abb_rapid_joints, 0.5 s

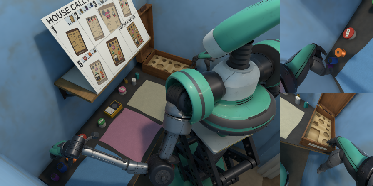R joints 0 32 -4 144 31 -89 12, 379 -181 114, -1 0 -100, 94 34 -1, 96, tips 15 -12 123, 21 106 124, 4 106 125, -13 107 122, -28 104 102. L joints -24 25 76 106 46 -76 -37, 164 712 103, -14 30 -94, -93 -38 2, 35, tips 15 -12 125, 15 -81 125, 6 -44 75, -10 -40 67, -21 -39 60. Torso joints 234. Base. Camera -273 527 912, 60 -26 -76, -42 -91 -3
T_ROB_R: MoveAbsJ [-0.4,32.5,-4.0,143.7,30.6,-88.8,11.9], vmax, fine, tool0;
T_ROB_R: g_MoveTo 96.0;
T_ROB_R: Set_thumb [15.0,-12.1,123.1];
T_ROB_R: Set_index [21.1,105.7,124.2];
T_ROB_R: Set_middle [3.9,106.3,125.3];
T_ROB_R: Set_ring [-12.5,106.7,121.6];
T_ROB_R: Set_little [-28.1,104.4,102.2];
T_ROB_L: MoveAbsJ [-23.5,24.9,76.0,106.4,46.0,-75.7,-37.4], vmax, fine, tool0;
T_ROB_L: g_MoveTo 35.4;
T_ROB_L: Set_thumb [15.2,-12.1,124.6];
T_ROB_L: Set_index [15.5,-81.5,125.2];
T_ROB_L: Set_middle [6.1,-43.6,74.7];
T_ROB_L: Set_ring [-10.0,-40.2,66.5];
T_ROB_L: Set_little [-21.2,-39.3,59.9];
Set_torso [234.4];
Set_base [0.0,0.0,0.0];

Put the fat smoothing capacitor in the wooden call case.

T_ROB_R: Set_thumb [14.9,-12.0,123.1];
T_ROB_L: MoveAbsJ [-22.0,25.8,71.6,102.5,37.2,-67.4,-36.7], vmax, fine, tool0;
T_ROB_L: g_MoveTo 35.7;
T_ROB_L: Set_thumb [15.2,-11.9,124.5];
T_ROB_L: Set_index [15.5,-81.6,125.2];
T_ROB_L: Set_middle [5.8,-43.6,74.6];
T_ROB_L: Set_ring [-10.2,-40.4,66.1];
T_ROB_L: Set_little [-20.9,-39.3,60.1];
Set_base [0.2,-0.1,0.0];
